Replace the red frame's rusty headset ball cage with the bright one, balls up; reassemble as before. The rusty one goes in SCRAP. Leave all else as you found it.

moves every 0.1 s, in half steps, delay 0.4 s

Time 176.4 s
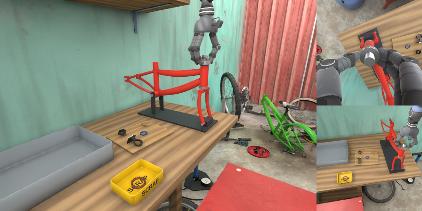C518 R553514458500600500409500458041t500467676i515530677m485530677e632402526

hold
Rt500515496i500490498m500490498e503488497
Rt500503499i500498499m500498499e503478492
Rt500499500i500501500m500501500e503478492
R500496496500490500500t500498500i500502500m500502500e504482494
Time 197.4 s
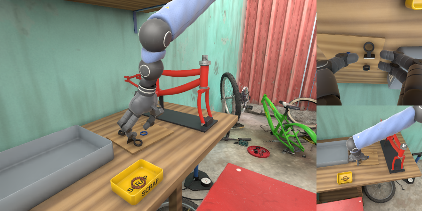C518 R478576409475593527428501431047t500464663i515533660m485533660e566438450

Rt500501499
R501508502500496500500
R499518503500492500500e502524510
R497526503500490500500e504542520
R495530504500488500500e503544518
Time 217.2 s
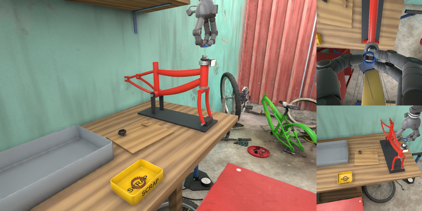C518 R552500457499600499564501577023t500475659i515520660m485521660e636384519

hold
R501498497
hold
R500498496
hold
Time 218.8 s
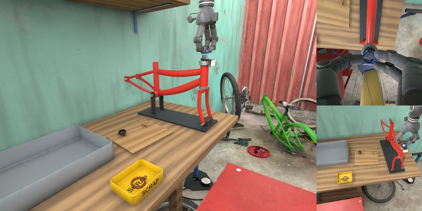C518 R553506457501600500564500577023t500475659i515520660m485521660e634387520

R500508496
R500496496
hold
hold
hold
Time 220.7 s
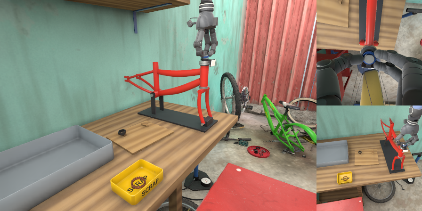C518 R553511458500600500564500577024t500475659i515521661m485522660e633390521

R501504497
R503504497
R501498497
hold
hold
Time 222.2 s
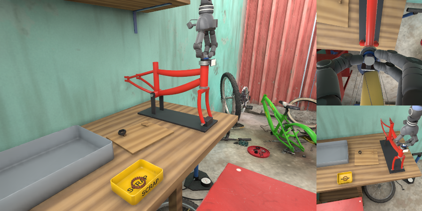C518 R553512458500600500564500577024t500476658i515521661m485522660e633391521

Rt500494500i500509499
Ri500506499
hold
hold
R501480497
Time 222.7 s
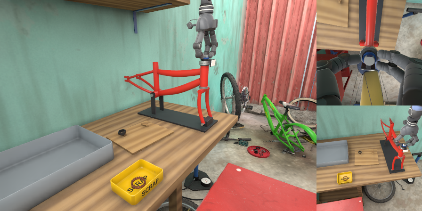C518 R553512458500600500564500577039t500468658i515529661m485529660e633391521

R503458497
R502438495
R501430493
R502446495
R500474496
hold
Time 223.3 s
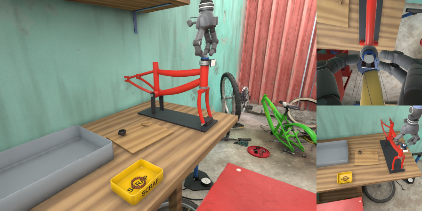C518 R553508458500600500564500577044t500466658i515533660m485533660e634389521

hold
hold
Rt500497505i500504504m500504504
Rt500486513i500518514m500518514
Rt500467519i500539519m500539519
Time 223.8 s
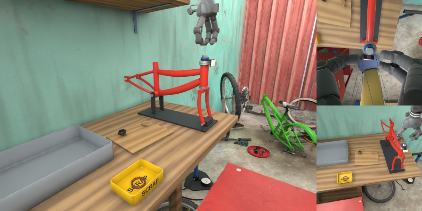C518 R553498457500600500564500577044t500466658i515533660m485533660e637385520

Rt500455515i500549513m500549513
Rt500459506i500533505m500534505
Rt500474499i500518499m500518500
Rt500488497i500508498m500508498
Ri500505499m500504499
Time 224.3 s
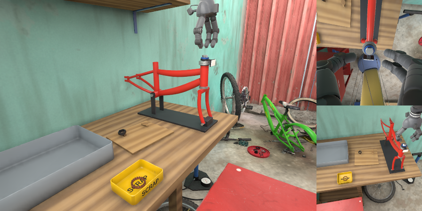C518 R553498457500600500564500577079t500451672i515552675m485552674e637385520

Rt500500499i500500499m500500499
R487498484t500510500i500490500m500491500e485498491
R465502465t500512500i500488500m500488500e462498473
R440506441500502500500t500511500i500489500m500489500e434502454
R419508424t500508499i500489499m500490499e415508439
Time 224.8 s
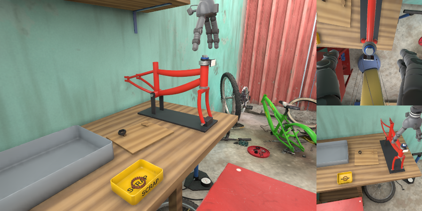C518 R553498457500600500564500577152t500408677i515590678m485590678e637385520

R406510414501502502500t500506500i500489500m500489500e406510428
R404514413501504502500t500506500i500489500m500489500e405516421
R404532424t500506500i500488500m500488500e408528424
R402554440499502503500t500507500i500489500m500489500e409546430
R404576459499504503500t500508500i500489500m500489500e415560439
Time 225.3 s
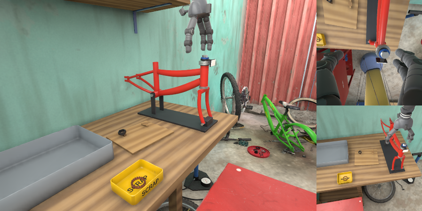C518 R541500447501600500565500576130t500422677i515575678m485575678e623384510

R411590475t500508500i500488500m500488500
R414600483t500509500i500488500m500488500
R415600484502502504500t500509500i500488500m500488500
R415600484502504504500t500509500i500488500m500488500
R414598483t500509500i500488500m500488500
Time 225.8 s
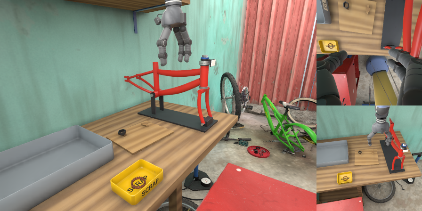C518 R514511430502600500567499574103t500433677i515557678m485558678e599392489

R413602485500504504500t500509500i500495500m500495500
R414602487t500511500i500495500m500495500
R413598496502502504500t500512500i500496500m500496500
R413596505502502504500t500512500
R417592520t500502499i500497499m500497499
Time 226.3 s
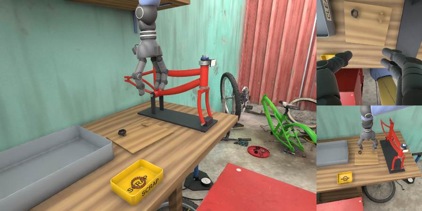C518 R491538425502600499569499573071t500446677i515540678m485540678e580412474

R425582539t500502500i500499500m500499500e469616424
R438564544t500503500i500499500m500498500e479616431
R456550539t500508499i500496500m500496500e483606431
R475530524t500511497i500493498m500493498e490574446
Rt500501500i500501500m500501500
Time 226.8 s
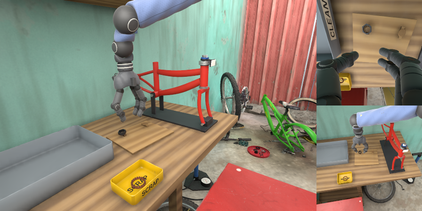C518 R470562425502600499570500571051t500461677i515534678m485534678e567438453

R502500504
hold
Rt500500501i500501500m500501500
R504510498500498500500t500501500
R501526497500492500500
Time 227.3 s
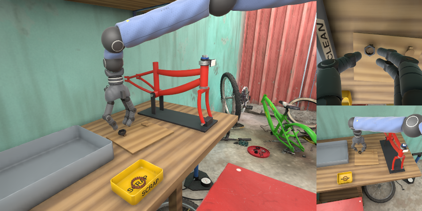C518 R457577433501600499570500571037t500469675i515529677m485529677e564457440

R501538497500490500500
R499538498502490499500t500501500
R501526497502492499500t500509500i500492500m500491500
R503510497501496502500t500512500i500489500m500489500
Ri500489500m500489500
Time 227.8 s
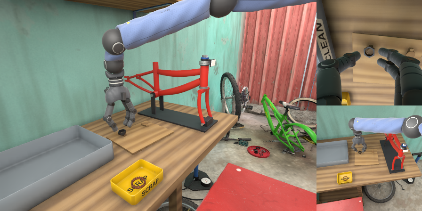C518 R457579434500600499569500573044t500466677i515532678m485532678e563459439

R506496499i500496500m500501500
Rt500505498m500496498
Rt500513495i500493497m500490496
Rt500516494i500489496m500486496
Rm500486496
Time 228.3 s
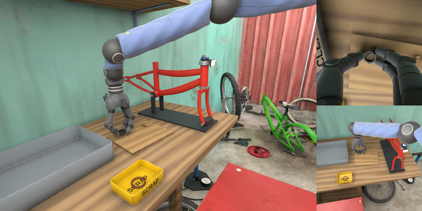C518 R456585434500600500564500576027t500475677i515524678m485526679e563465435

Rt500513495m500485496
hold
R506484499
R506464499
R506450499
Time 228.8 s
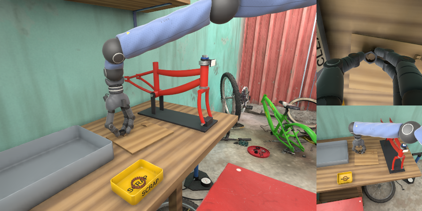C518 R456586434500600500564500576024t500478676i515522677m485526678e563465435

R506452499
R506466498
R506484498
hold
hold
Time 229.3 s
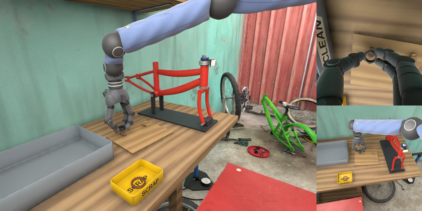C518 R456580434500600500564500576024t500478676i515522677m485526678e563459438

hold
hold
R508496499
R509496500
hold
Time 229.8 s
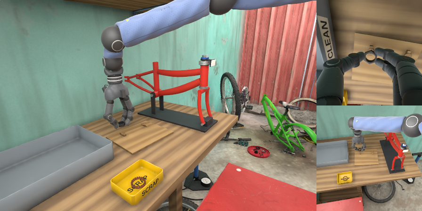C518 R456576434500600500564500576024t500478676i515522677m485526678e563456439

hold
hold
R521484484500494500500
R541468469500486500500
R561446459500478500500t500514495m500484495
R575436452499472498500t500516494i500489497m500482494
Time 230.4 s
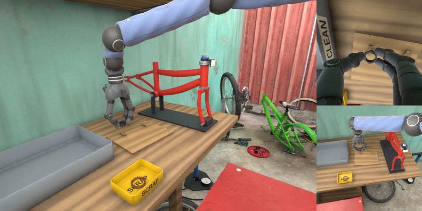C518 R456575434500600500564500576024t500478676i515522677m485526678e564455440

R584420464499468498500t500518493i500487496m500481493
R587410480499466498500t500519492m500480493
R586402498499466498500
R584402507500468496500
R584402512500468496500
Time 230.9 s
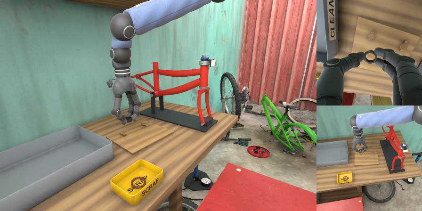C518 R465568428499600500555500584024t500478676i515522677m485526678e568440455

R584402512498466496500
R584402512498466496500
R584400512500468496500
R584402512500468496500
R583402514500468496500
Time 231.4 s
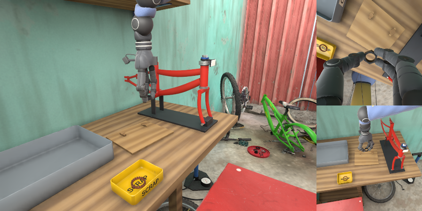C518 R490541425499600501524500597023t500478676i515521677m485526678e580414474

R585404520498466496500
R587412525499466498500e575432542
R593430543501466497500
R598450560500466496500
R598468575500466496500
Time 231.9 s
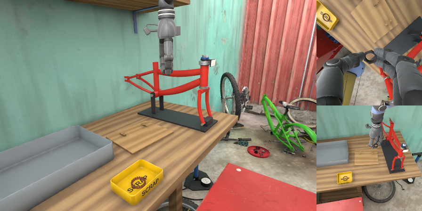C518 R509519429499600500497500600023t500478676i515521677m485526678e597393487

R594478581498466496500
R588484577499468498500
R580488568501472497500e580492555
R557508545501480497500e547502534
R528526520501490497500
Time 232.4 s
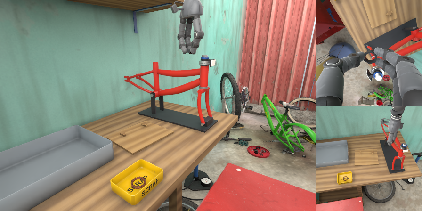C518 R536500442499600500464500593023t500478676i515521677m485526678e620379503

R509524505t500516494i500489497m500481494
Rt500512496i500492498m500485495
R502498499
Ri500492497
hold
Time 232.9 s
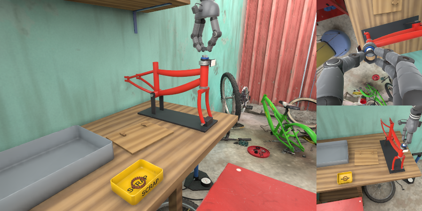C518 R554501457500600500445500583023t500478676i515521677m485526678e637378516

R502500495
R500506491
R500508491
R501506493
R502506495
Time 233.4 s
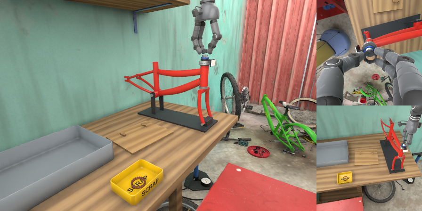C518 R554503458500600500445500584023t500478676i515521677m485526678e637379516

R503506497
R503506497
R503504497
R501496497t500516494i500490497m500482494
Rt500517494
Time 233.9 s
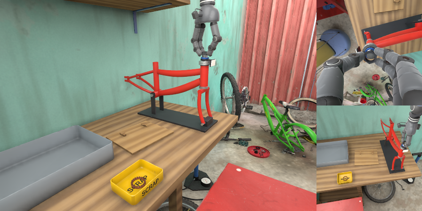C518 R554505456500600500445500584023t500478676i515521677m485526678e636380516

Rm500481493
R503498497
hold
hold
Rt500515494m500482494
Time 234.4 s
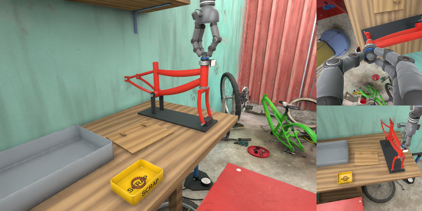C518 R554506456500600500445500584023t500478676i515521677m485526678e636380516

Rt500512496i500493498m500484495
R504498498t500514494i500491497m500483494
R504500498t500517493i500489496m500481493
R503504497t500519493i500488496m500480493
R503504497
R503506497
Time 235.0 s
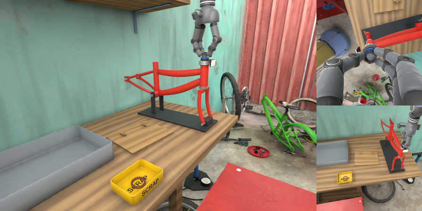C518 R554506456500600500445500584023t500478676i515521677m485526678e636380516

R501498497m500479492
R504496498
hold
hold
hold
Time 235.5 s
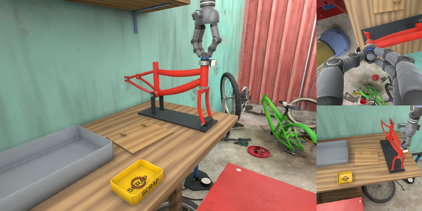C518 R554506456500600500445500583023t500479676i515521677m485526678e635381517

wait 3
R501498497
hold
R503500497t500517493
R503502497t500513495i500492498m500483494
Rt500514494i500491497m500482493
R504504498t500517494i500489497m500480493
R503504497t500518493i500488496m500479492
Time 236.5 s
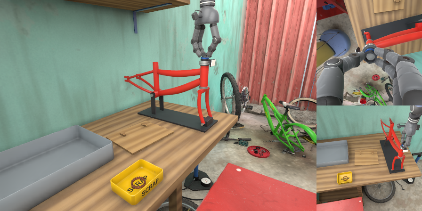C518 R553506457500600500445500583023t500478676i515521677m485526678e635381517

R503504497
R501496497i500487495
hold
hold
R503496497
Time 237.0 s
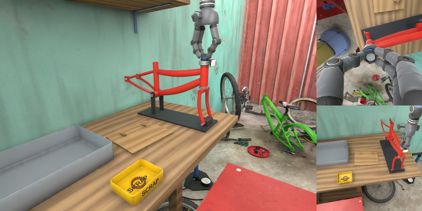C518 R553507457500600500445500583022t500479676i515522677m485526678e635381517

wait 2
R503498501
R503498503
R503498503
R503498503502506499500
R503498503502540499500
R503498503503578501500
R503498503503598501500e499520513
R505498502503600501500
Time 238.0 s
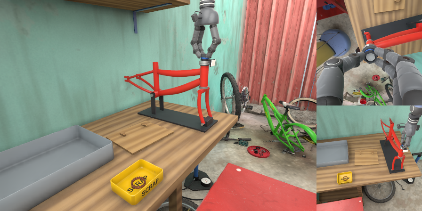C518 R553507457500600499445501583022t500479676i515522677m485525678e635382517

R507498501503600501500
R507498501502600499500e498520512
R507498501502600499500
R508498499502600499500
R508498499502600499500e495520509
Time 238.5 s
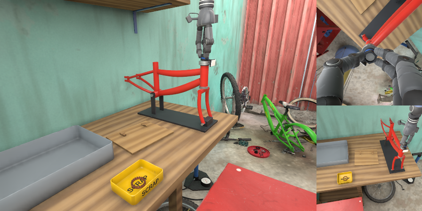C518 R553507457500600499506501600023t500478676i515521677m485524678e635386519

R508498499502600499500e496514506
R509498496502600499500i500491497m500483493e497516508
R507498495502600499500e494520507
R507500495501598497500e492520506
R507498495501598497500e495518509
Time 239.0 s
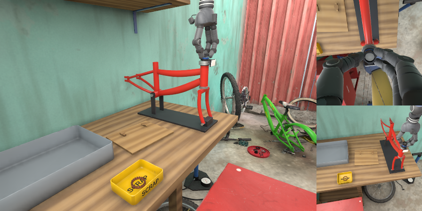C518 R553507458500600499582501557023t500477676i515520677m485523677e635391523

R507498495499600498500e495520509
R507500495500600500500e494522507
R506498493500600500500e494522507
R506498493499600498500e494520507
R504500494499600498500e494520507
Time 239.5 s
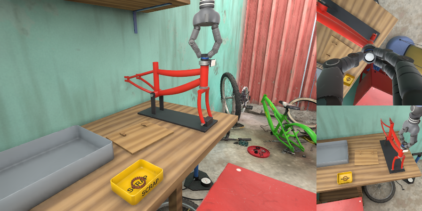C518 R553507458499600500596501470023t500476676i515519677m485523677e635394524

R504498494500600500500
R504498494500598500500t500521492e500502500
R502498495498596501500e503482492
R502498495498594501500
R502496495500594500500e500508504
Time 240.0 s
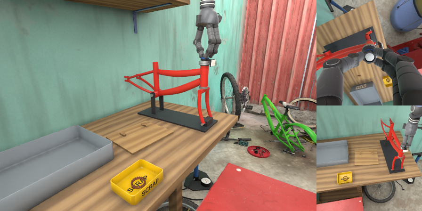C518 R553507458499600500535500406023t500477676i515519677m485523677e634398526

R500496496500598500500
R500496496500596500500e499514507
R500494496498592501500e503510507
R500494496499592503500e506488498
R501494497501594502500e505484496
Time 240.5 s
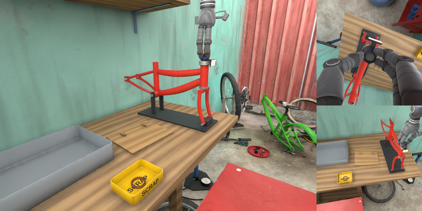C518 R554507458500600501451500413022t500477676i515520677m485524677e634397525

R499492498501596502500
R499492498501570502500e502508506
R500494500501530502500e503502503
hold
hold
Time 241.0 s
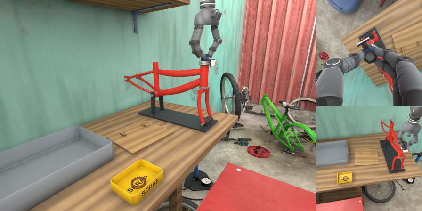C518 R554507458500600500404500473023t500478676i515521677m485525677e633396524

R501498497500500500500
hold
hold
hold
R501496497500500500500
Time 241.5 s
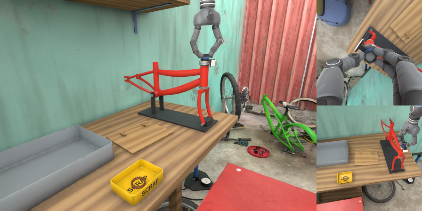C518 R554507457500600500401500513022t500478676i515521677m485525677e633397525

hold
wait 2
Rt500516494m500483495e501494497
R500494500501498502500t500507498i500496499m500493498e507484497
Rt500499500i500501500m500501500e506480493
Rt500498500i500502500m500502500e506482493
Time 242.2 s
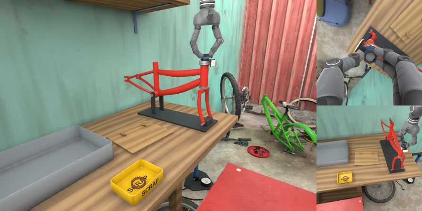C518 R554507457501600500401501513022t500478676i515521677m485525677e633397525

Rt500498500i500503500m500503500
R502498499500492500500t500497500i500504500m500504500
R502500499500458500500t500493499i500508500m500505500
R501498497502424499500i500508500m500503500e500490496
R501496497502406499500t500495500
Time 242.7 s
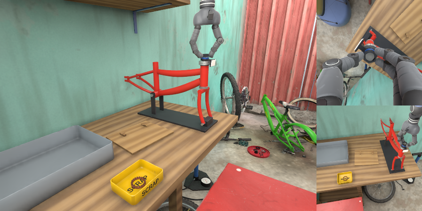C518 R554507457500600500401500512028t500475677i515523678m485526678e634393523

R502496495500404500500i500502500e504484494
R502498495500404500500
R501498497500402500500i500499500e504486494
R501498497500402500500
R501496497500404500500
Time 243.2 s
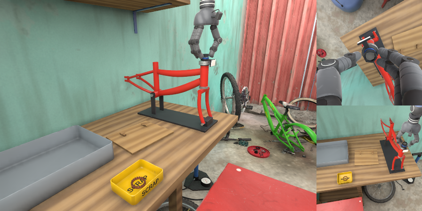C518 R554507458500600500409500458041t500468676i515532678m485531678e634390522

R501496497500408500500
R501496497500410500500
R503498497500408500500
R503498497502404499500
R501498497502404499500e499488492
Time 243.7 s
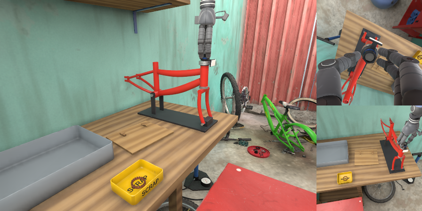C518 R554507458500600500467500406042t500467677i515531678m485531678e636386520

R500496496500404500500
R500496496500402500500e502484490
R503498497500404500500
R503498497502404499500e500484489
R501496497500404500500
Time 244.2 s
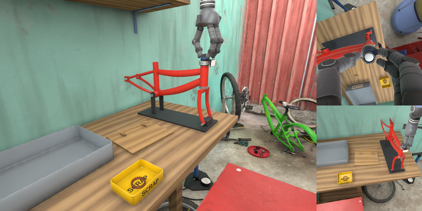C518 R554507458500600500558500419041t500467677i515531678m485531678e636384519

R501496497500402500500e502482488
R501498497500404500500
R501498497502404499500
R501496497500402500500e500484485
R503496497499402498500
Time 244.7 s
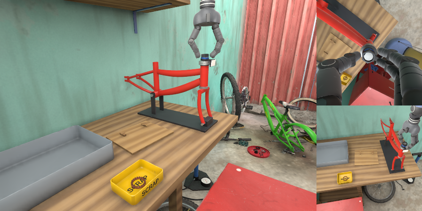C518 R554507457500600499600500494041t500467677i515531678m485531678e636379516

R503496497500404500500
R501498497500402500500e500482485
R501498497500400500500t500501500
R501496497500398500500t500509500i500492500m500491500
R501496497500398500500t500512500i500489500m500489500e498480481
